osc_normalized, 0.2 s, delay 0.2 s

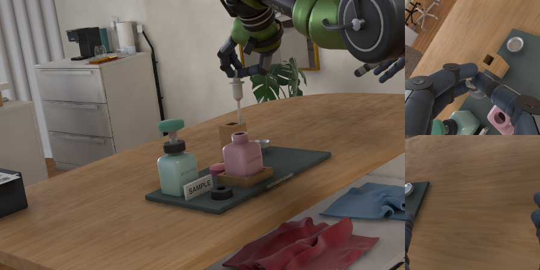R 545 -294 132, 72 42 -55, 35 -91 -24, 126, tips 0 -75 146, 12 74 147, -12 74 147. L 541 94 216, 76 -17 -63, -60 -57 -57, 0, tips 0 8 145, 12 -3 144, -12 -9 147. Base. Camera -446 903 407, 79 -56 -23, -60 -79 -14

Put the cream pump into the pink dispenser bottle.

[0.000, 0.000, 0.000, 0.000, 0.000, 0.000, -1.00, 0.000, 0.000, 0.000, 0.000, 0.000, 0.000, 0.000, 0.000, 0.000, -0.081, 0.085, 0.002, -0.030, 0.007, 0.000, 1.00, 0.000, 0.000, 0.000, 0.000, 0.000, 0.000, 0.000, 0.000, 0.000, 0.000, 0.000, 0.000]
